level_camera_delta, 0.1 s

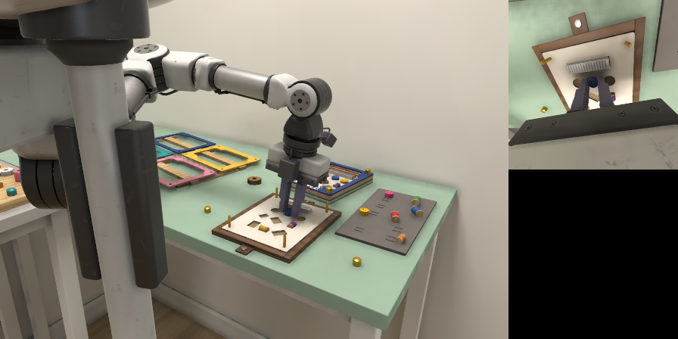R 75 344 713, -10 99 7, 82 12 -56, 17. Base. Camera 371, 0 35 94, 100 -1 0

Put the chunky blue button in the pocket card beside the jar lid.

R498502502495500491493 B500500500
